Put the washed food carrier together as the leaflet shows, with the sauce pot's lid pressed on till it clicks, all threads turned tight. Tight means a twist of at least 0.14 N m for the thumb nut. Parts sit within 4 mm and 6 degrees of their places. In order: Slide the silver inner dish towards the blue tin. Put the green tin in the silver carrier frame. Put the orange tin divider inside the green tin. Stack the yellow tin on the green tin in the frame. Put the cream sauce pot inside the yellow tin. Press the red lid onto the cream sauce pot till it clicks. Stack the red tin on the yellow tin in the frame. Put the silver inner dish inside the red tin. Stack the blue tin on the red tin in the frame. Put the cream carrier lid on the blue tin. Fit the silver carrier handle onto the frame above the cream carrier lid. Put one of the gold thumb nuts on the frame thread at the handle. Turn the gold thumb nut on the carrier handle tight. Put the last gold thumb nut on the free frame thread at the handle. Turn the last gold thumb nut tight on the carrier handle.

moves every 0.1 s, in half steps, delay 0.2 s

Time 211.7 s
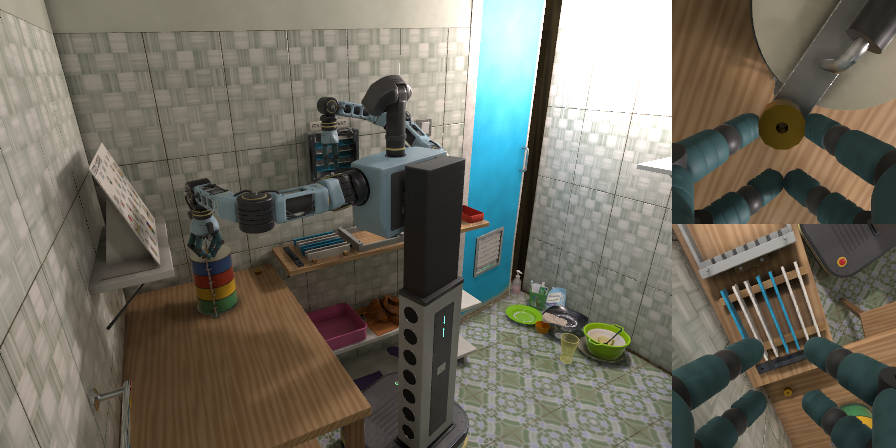C522 R489594642500600500508500400022t519481631i519519631m481519631r481481631e558559669 L386642551496600509585499553021t519518631i519480631m481492628r481508628e443588493

L475500499500664500500t500491497i500515495m500504499r500496499
L475498506499664502500i500514496m500503499r500497499
L478498513499664502500
L485498514499636502500i500513496m500502499r500498499
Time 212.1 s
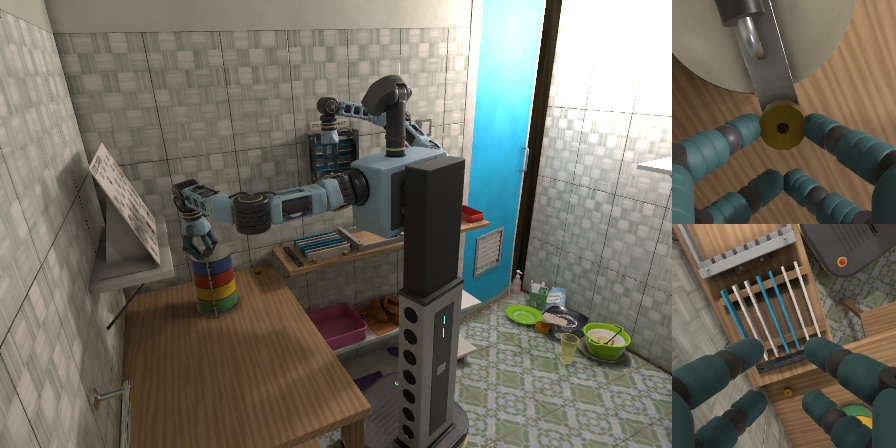C522 R489594642500600500508500400022t519481631i519519631m481519631r481481631e558559669 L381642550505600509594498467021t519518631i519481631m481493627r481507628e439590498

L493500512500588500500t500492497i500512496m500501499r500499499
L499498506500544500500t500493498i500511496m500501500r500500499
Lm500499500r500501500
Lt500492498i500512496m500501500r500499500
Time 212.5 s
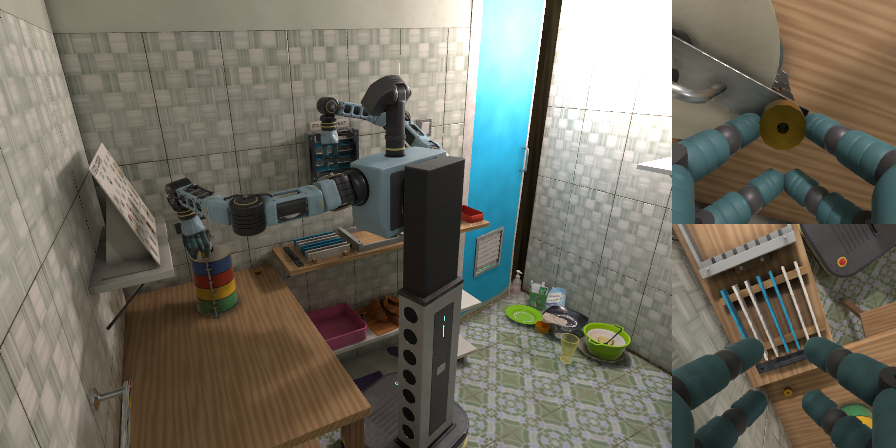C522 R489594642500600499508499400022t519481631i519519631m481519631r481481631e559559669 L379642552509599505560499420021t519518631i519481631m481493627r481507627e436593503

Lt500491497i500514495m500503499r500497499
Lt500490497i500515495r500496499
Lt500493498i500511497m500502499r500498499
L504500500500494500500t500498499i500504499m500501500r500499500
L505500499499482502500t500501500i500499500m500498500r500502500
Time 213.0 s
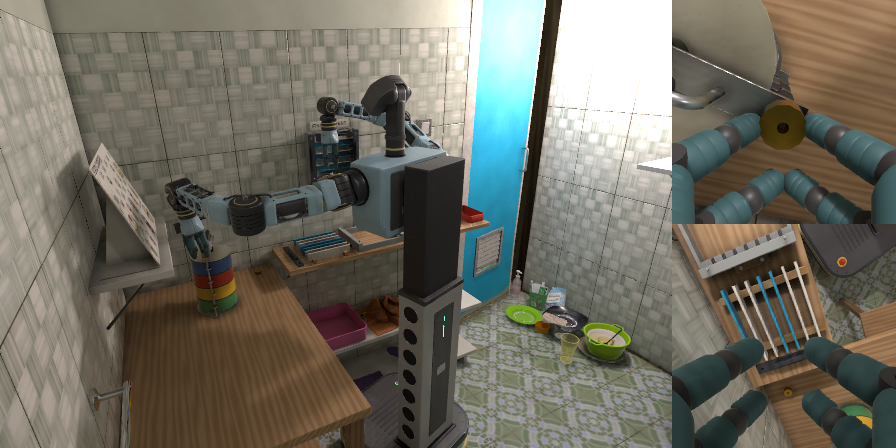C522 R489594642500600500508499400022t519481631i519519631m481519631r481481631e559559669 L379642552509600505558499418021t519518631i519480631m481493628r481507628e436593504

L510500495497448505500t500503500i500497500m500496500r500504500
L517500491493412508500t500505500i500495500m500494500r500506500
L522498490490384508500
L524498491489370507500t500502500i500499500m500496501r500505501
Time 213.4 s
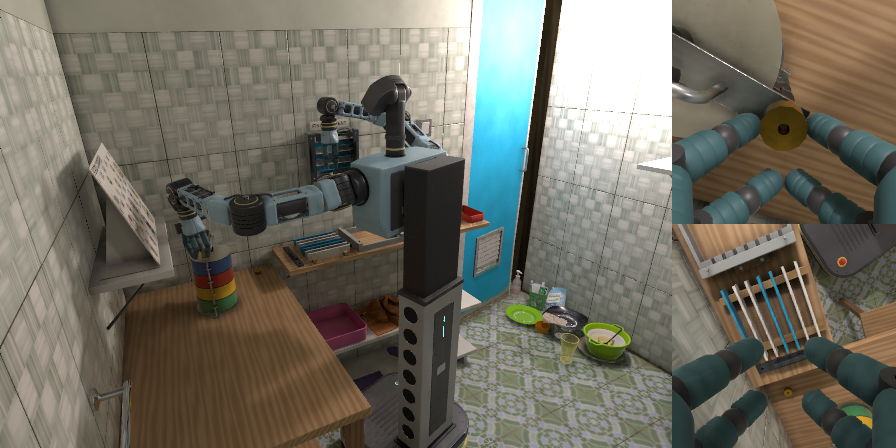C522 R489594642500600499508499400022t519481631i519519631m481519631r481481631e559559669 L380642551506600505574499433027t519521631i519478631m481490628r481510628e437592501

L525498494490366505500i500501500m500493502r500507502
L524498498492364502500m500492502r500508502
L524498503495364501500m500492502r500507502
L524498507497364501500m500494502r500505502
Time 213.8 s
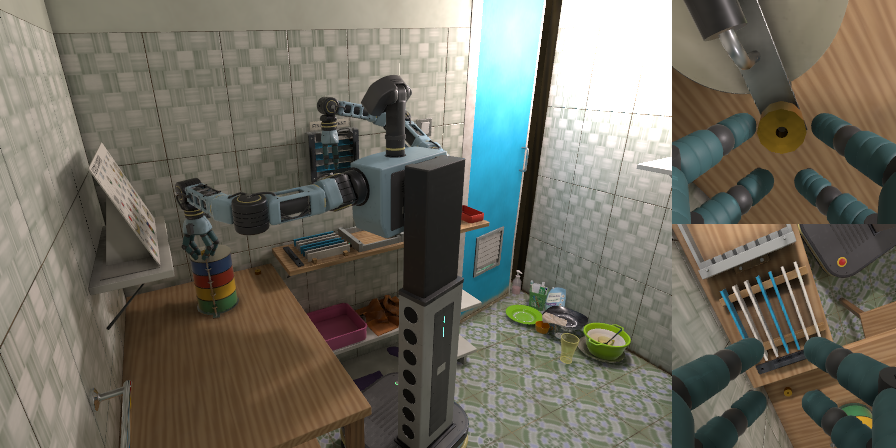C522 R489594642500600499508499400022t519481631i519519631m481519631r481481631e558559669 L383642550501600501599500490031t519523631i519476631m481485629r481516629e439590498

L524498510500364500500r500504501
L521498512500364500500
L519498516500364500500
L515498518500370500500m500499500
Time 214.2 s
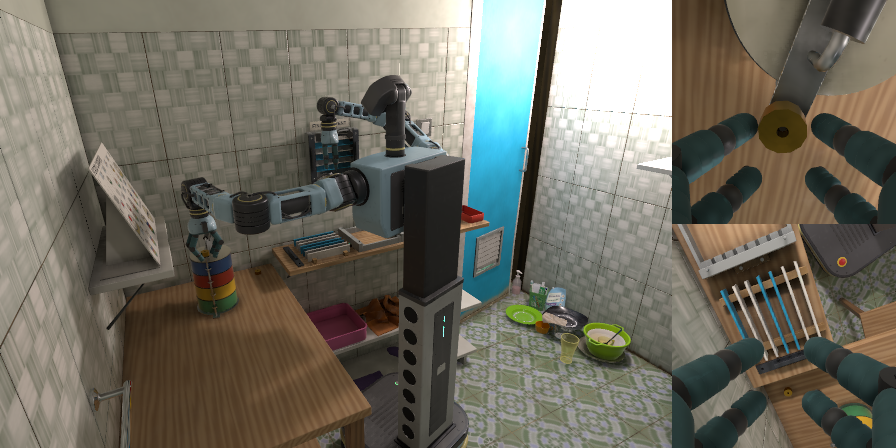C522 R489594642500600499508499400022t519481631i519519631m481519631r481481631e558559669 L386642552500600500574500567030t519523631i519477631m481478631r481522631e440590497

L511498513500406500500
L507498509500446500500
hold
hold
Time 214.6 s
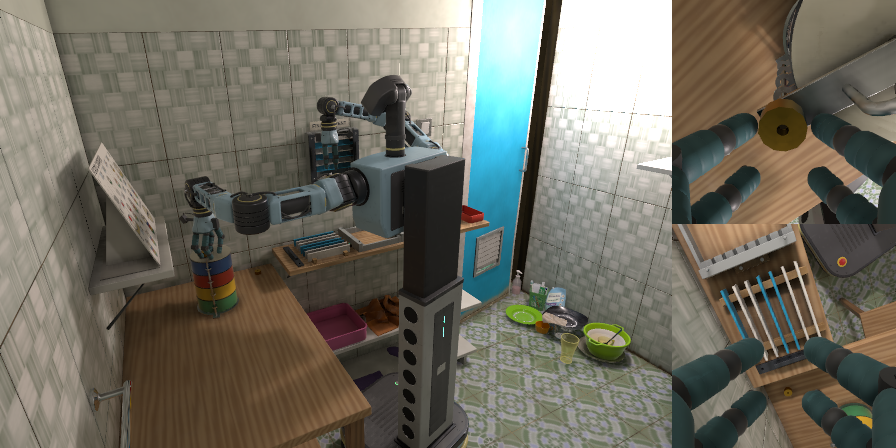C522 R489594642500600499508499400022t519481631i519519631m481519631r481481631e558559669 L388642554501600500525500597030t519523631i519477631m481477631r481523631e440590497

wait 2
Lt500495500i500504500m500505500r500496500
L503498499500502500500
L504498498500508500500t500495500i500504500m500505500r500496500
L502498497500520500500t499500500i500499500m500503500r500496500
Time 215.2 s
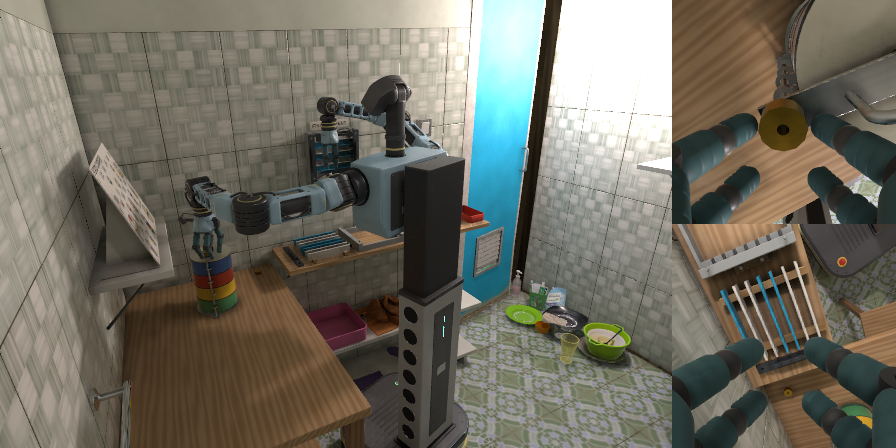C522 R489594642500600499508499400022t519481631i519519631m481519631r481481631e558559669 L388642554501600500522500598029t519522631i519478631m481478631r481523631e439590498

L499498490500560500500t500489496i500518494m500517494r500484494
L494498483500604500500t500478490i500534483m500531483r500469484
L489498479500638500500t500472485i500541474m500537475r500464476
L485498482502654501500t500476488i500536479m500522485r500478486
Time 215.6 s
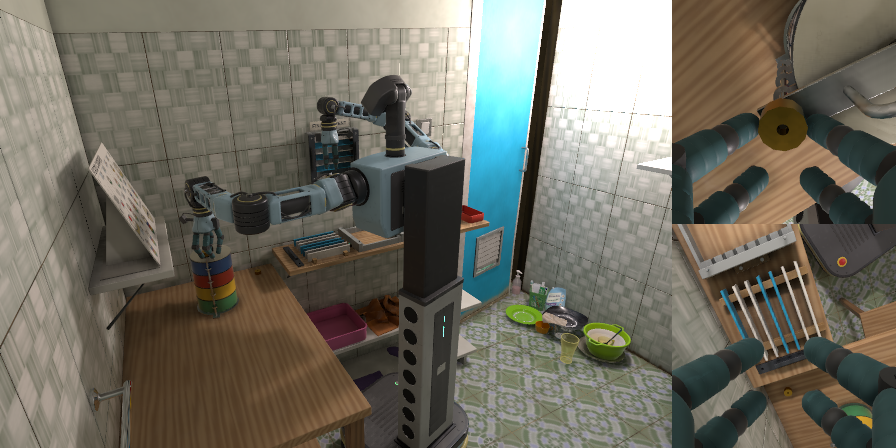C522 R489594642500600499508499400022t519481631i519519631m481519631r481481631e558559669 L387642553501600499539500592021t519518631i519481631m481489629r481512629e440590497

L481498484502660501500t500477490i500534482m500519489r500482490
L478498489500662500500t500479491i500531484m500516491r500484491
L477498496500662500500t500481492i500530485m500515492r500486492
L476496502500662500500t500482493i500528487m500513493r500487494
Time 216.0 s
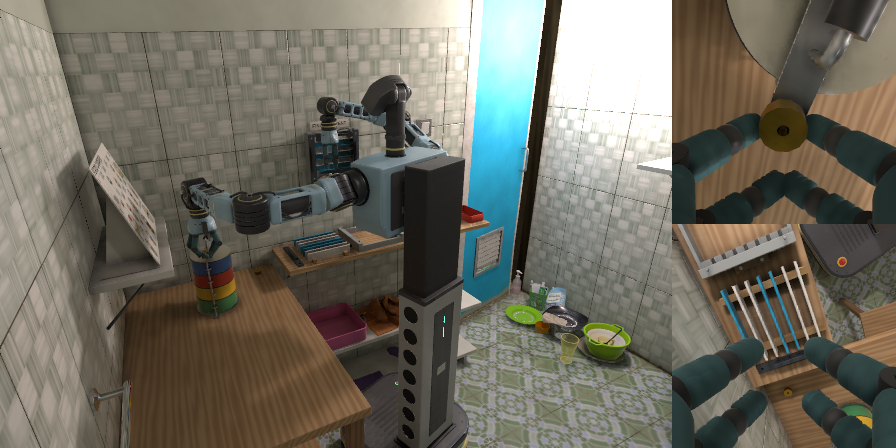C522 R489594642500600499508499400022t519481631i519519631m481519631r481481631e558559669 L385643550500600500594500533019t519517630i519481631m481495626r481506626e440590497

L477496507500662500500t500483494i500526488m500512494r500489495
L481496512501656503500t500484494i500525489m500511494r500490495
L488498512501614503500i500523490m500509495r500491495
Lt500486495i500521492m500507497r500493497
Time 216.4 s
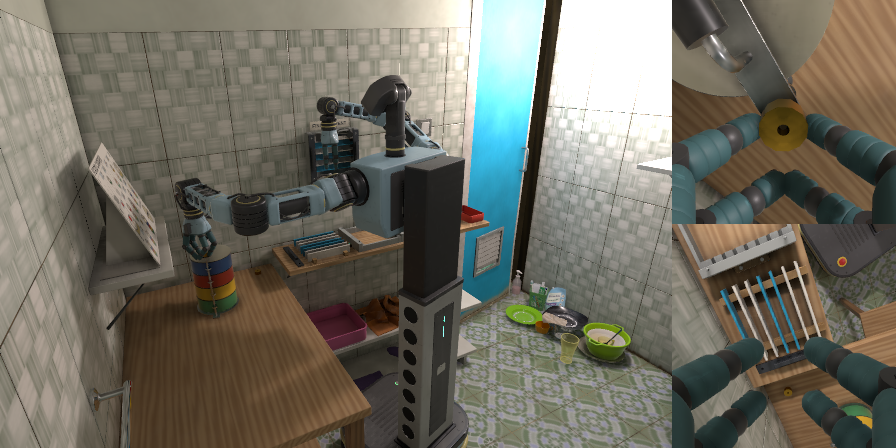C522 R489594642500600499508499400022t519481631i519519631m481519631r481481631e559559669 L380642551500600499585499447020t519518630i519481631m481495627r481506627e438592500

L501498503500526500500t500487495i500520492m500506497r500494497
Lt500490497i500516494m500503499r500498499
Lt500494499i500510497m500497501r500503502
Lt499495499i500508498m500495502r500505502
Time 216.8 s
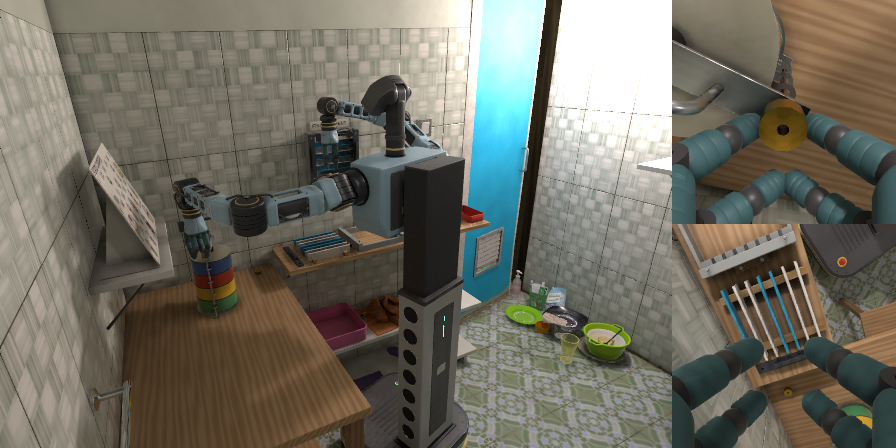C522 R489594642500600499508499400022t519481631i519519631m481519631r481481631e559559669 L379642552500600500559500419020t519518630i519481631m481495627r481506627e437593501

hold
Li500508498r500504501
Lt500495499i500508498m500498501
hold
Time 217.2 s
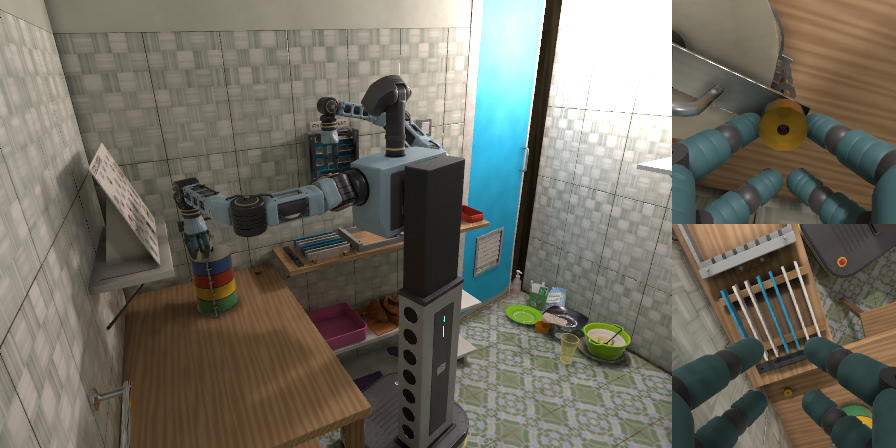C522 R489594642500600499508499400022t519481631i519519631m481519631r481481631e558559669 L379642552500600500559500419022t518518631i519480631m481491629r481511629e437593502

L505498499
hold
Lt500496499i500508498
Lm500499500
hold
Lt500495499i500509497m500500499
L503500499500498500500t500498499i500505499m500501500
L504500498500492500500t500501500i500501500
L508498495500464500500t500502500i500498500m500498501r500502500
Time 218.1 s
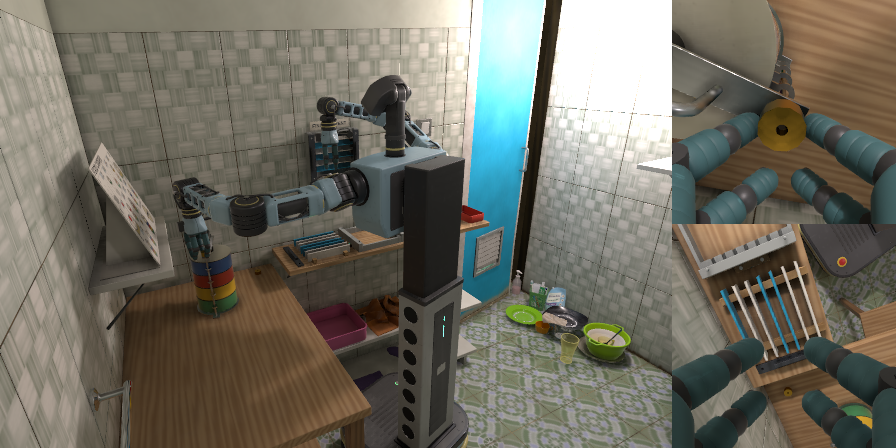C522 R489594642500600499508499400022t519481631i519519631m481519631r481481631e559559669 L379642552500600500559500419022t519518631i519480632m481489629r481512629e437593501

L515498490500418500500t500504500i500496500m500495500r500505500
L521498489500376500500t500505500i500495500m500494500r500505500
L526498492500352500500r500504500
L528498496500342500500t500502500i500500499m500494501r500504501
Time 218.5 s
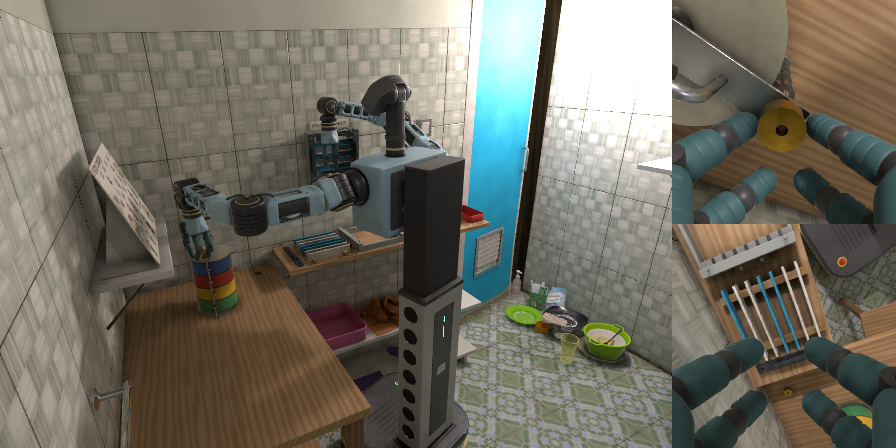C522 R489594642500600499508499400022t519481631i519519631m481519631r481481631e558559669 L380642551500600500577500436028t519521631i519477632m481487629r481515629e437592501

L529498501500340500500m500494502r500504502
L527498505500338500500t500499500r500504502
L526498511500338500500i500501500m500496501r500504501
L523496516500338500500i500501500
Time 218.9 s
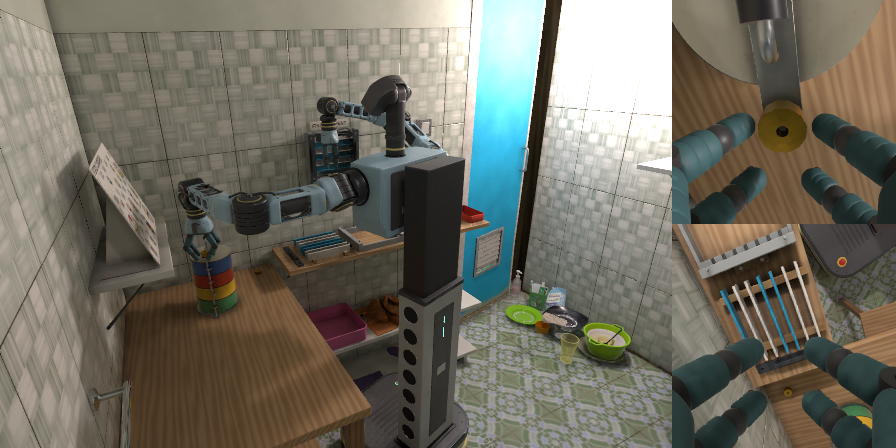C522 R489594642500600499508499400022t519481631i519519631m481519631r481481631e558559669 L384643550500600500596500528032t519524631i519476631m481480631r481520631e440590497

L519498519500338500500
L515498518500364500500m500499500
L510498511500412500500
L506498506
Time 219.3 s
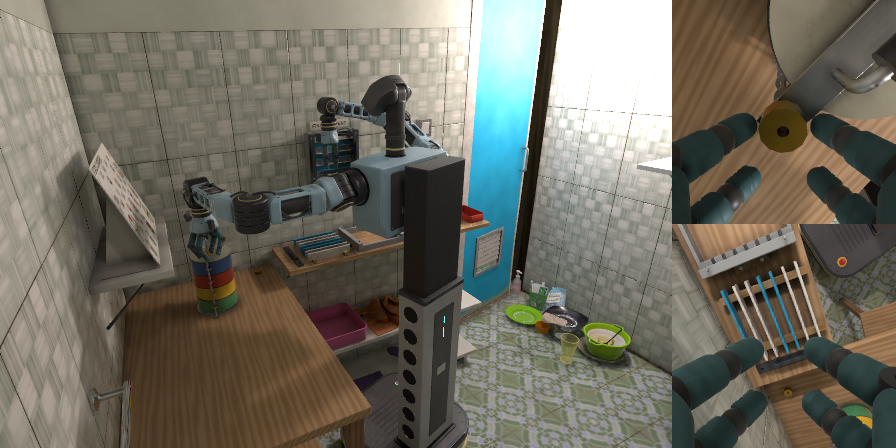C522 R489594642500600499508499400022t519481631i519519631m481519631r481481631e558559669 L387642553500600500541500591030t519523631i519477631m481478631r481523631e440590497

hold
hold
hold
Lt500494500i500505500m500505500r500496500
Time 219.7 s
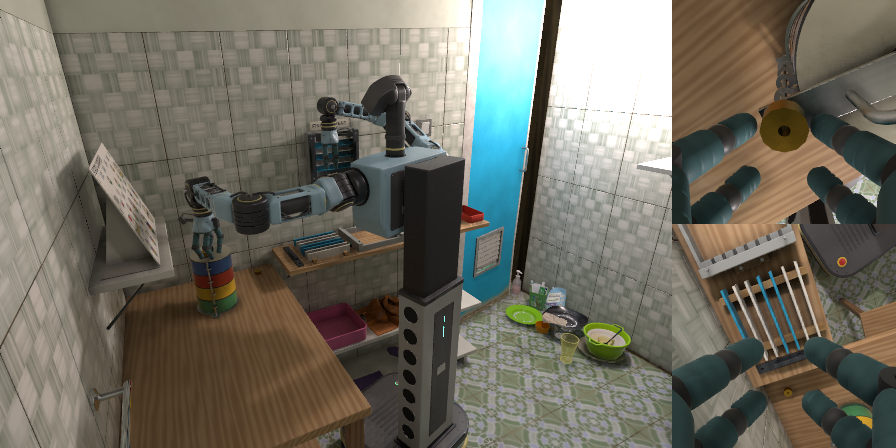C522 R489594642500600499508499400022t519481631i519519631m481519631r481481631e558559669 L388642554501600500524500597030t519523631i519477631m481477631r481523631e440590498

L503498499500502500500
L503498499500506500500i500505500m500505500r500496500
L502498497500520500500t500498499i500501500m500501500r500499500
L499498490500560500500t500487495i500518493m500517493r500484494
L494498483500604500500t500478489i500533483m500530484r500470485
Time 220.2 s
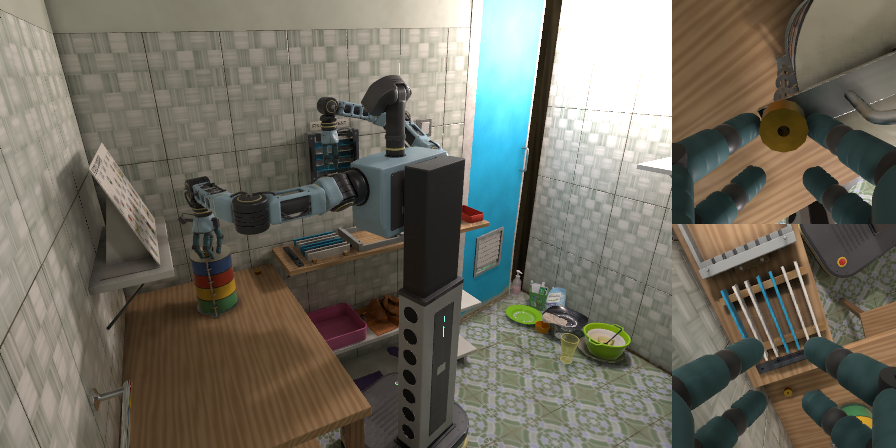C522 R489594642500600499508499400022t519481631i519519631m481519631r481481631e558559669 L388642554501600500525500597024t519519632i519479631m481482631r481519631e439590498

L489498479500638500500t500476488i500536480m500532481r500468482
L484496481502654501500t500477490i500534483m500519489r500481489
L480496486502660501500t500480491i500530485m500514492r500485492
L477496491502662501500t500481493i500528487m500512494r500487494
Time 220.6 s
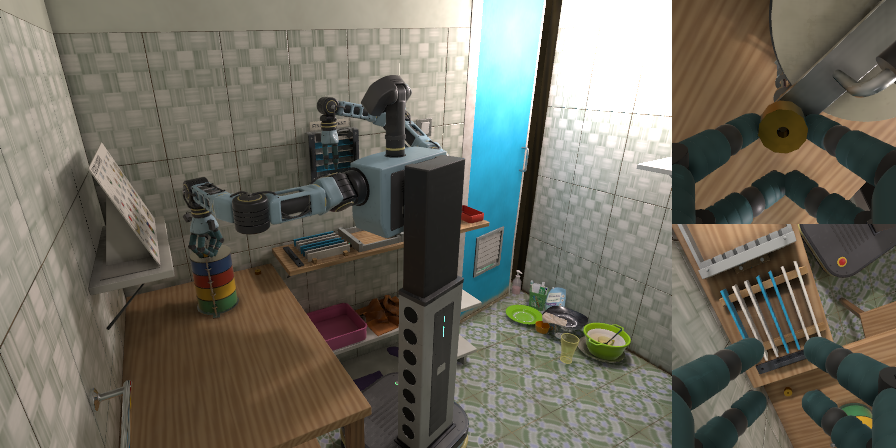C522 R489594642500600499508499400022t519481631i519519631m481519631r481481631e558559669 L386643552501600499572500569020t519517630i519481631m481496626r481506626e440590497

L476496497500662500500t500483494i500526489m500510495r500489495
L477496503500662500500t500484494i500524490m500509496r500491496
L480496509499662502500t500485495i500521491m500507497r500493497
L483498513502654501500t500488496i500518493m500504499r500496498
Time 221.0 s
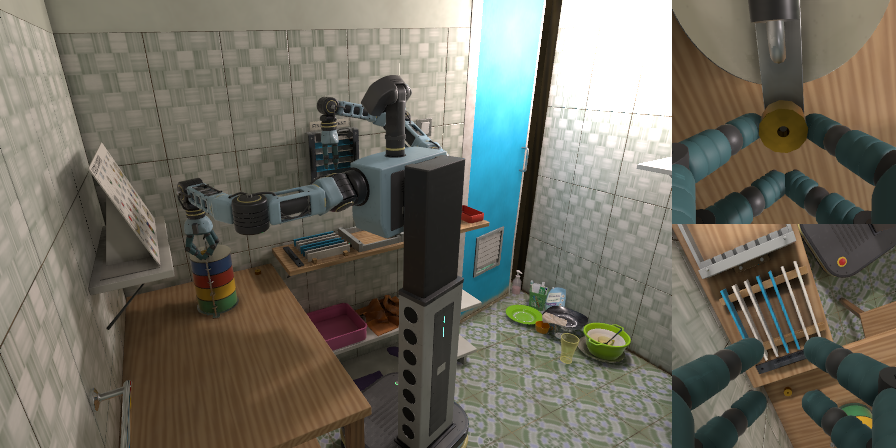C522 R489594642500600500508500400022t519481631i519519631m481519631r481481631e558559669 L382643550501600500599499488020t519518631i519481631m481495626r481506627e438591499

L490498513502614501500t500489496i500516494m500502499r500499499
Lt500491497i500513495m500499500r500501500
Lt500492498i500511497m500498501r500502501
L503496502499508502500m500498501r500502501
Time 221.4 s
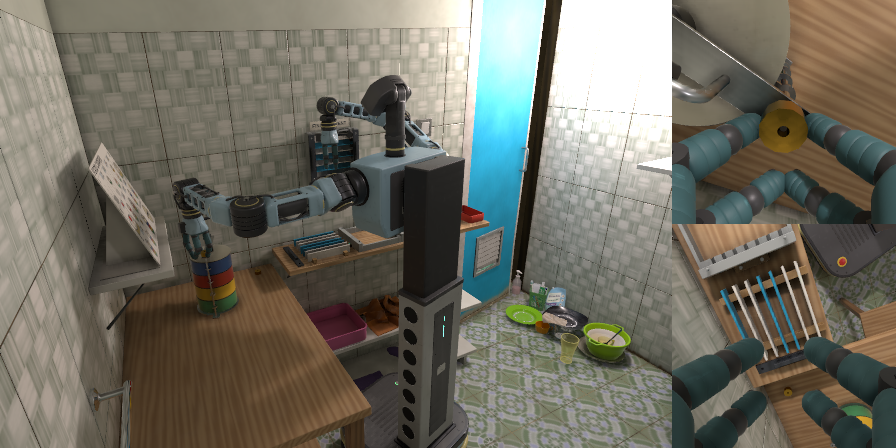C522 R489594642500600500508500400022t519481631i519519631m481519631r481481631e559559669 L379643552500600500567500426021t519518631i519481631m481494627r481507627e437593501

Li500512496m500499500r500501500
Li500512496m500499500
L504498500500500500500t500493498i500510497m500498501r500502501
L504498500500496500500t500496499i500505499m500499501r500501501
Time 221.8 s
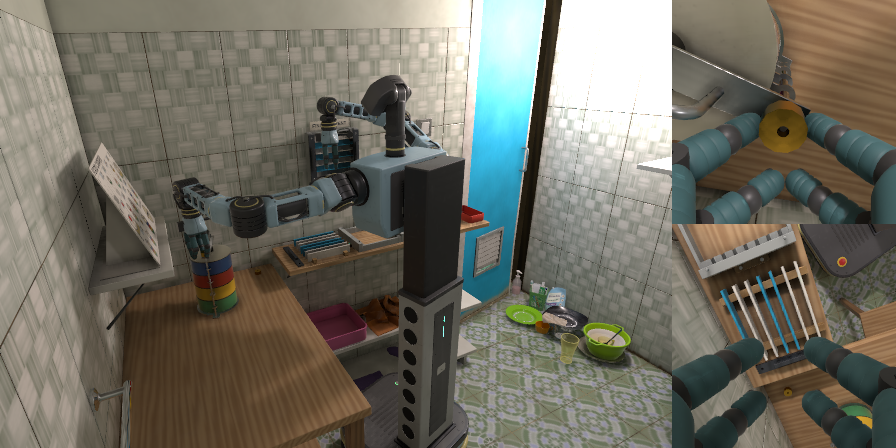C522 R489594642500600500508499400022t519481631i519519631m481519631r481481631e559559670 L379642552500600500558500418021t519518631i519481631m481492627r481509628e437594502

L504498500500492500500t500499500i500499500m500501500r500499500
L507498497500466500500t500502500i500498500m500499500r500501500
L511498493500430500500t500504500i500496500m500496500r500504500
L518498490500396500500t500505499i500495499m500491501r500508501
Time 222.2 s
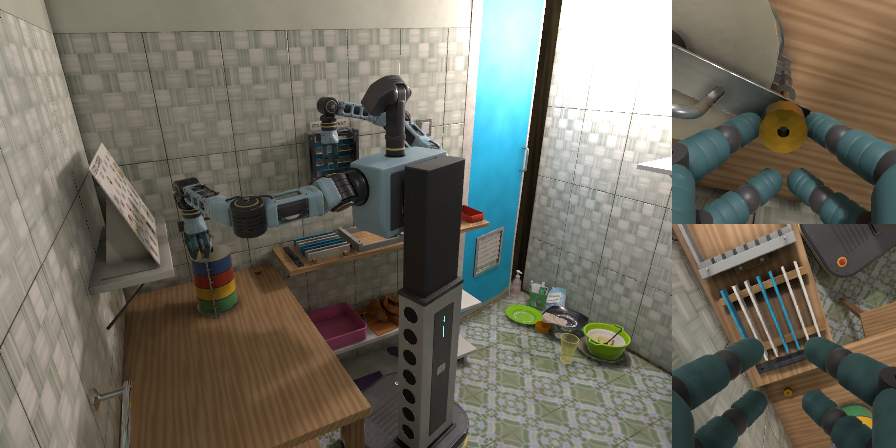C522 R489594642500600499508499400022t519481631i519519631m481519631r481481631e559559670 L379642552500600500562500421024t519520632i519479632m481492628r481510628e437594502

L522496490502376501500i500497500m500489502r500510502
L524496491502368501500t500501500i500499500m500490502r500509502
L525496494502364501500i500501500m500493502
L526498499501364498500t500499500r500504501
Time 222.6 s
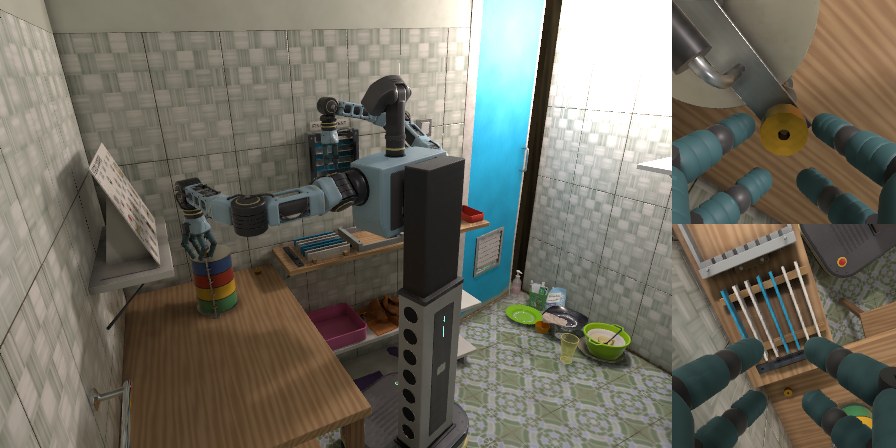C522 R489594642500600499508499400022t519481631i519519631m481519631r481481631e559559669 L381642551500600500593500462032t519524631i519475631m481483629r481517629e438592500

L524498503501364498500m500497501
L523498509500364500500i500501500
L521498512500364500500
L520498514500364500500
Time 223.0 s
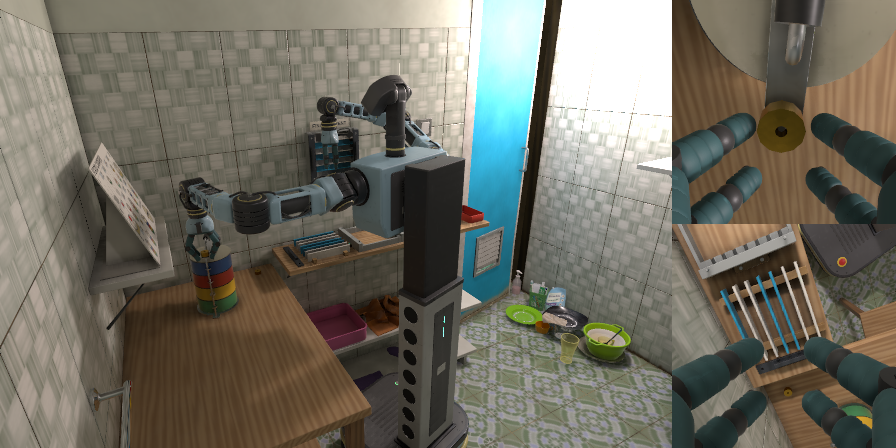C522 R489594642500600499508499400022t519481631i519519631m481519631r481481631e558559669 L385642551500600500590500544031t519523631i519476631m481478631r481522631e440589497

L517498518500364500500
L511498516500386500500
L507498511500426500500
hold
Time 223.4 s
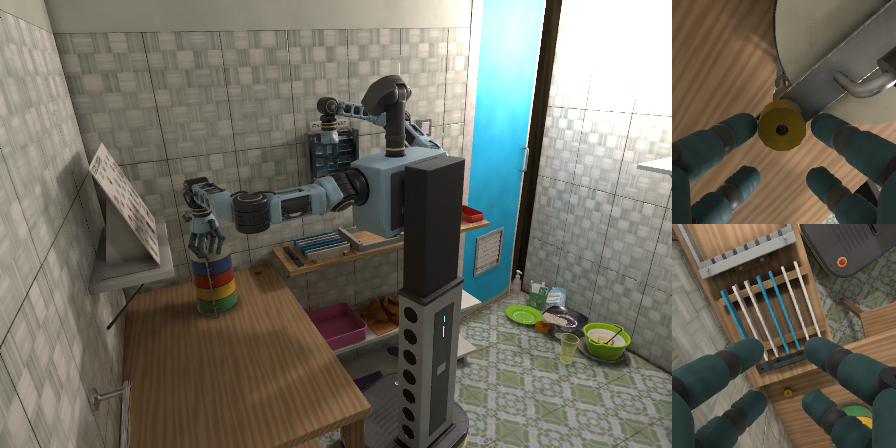C522 R489594642500600499508499400022t519481631i519519631m481519631r481481631e558559669 L387642553500600500538500593030t519523631i519477631m481477631r481522631e440590497

hold
hold
hold
Lt500495500i500505500m500505500r500496500
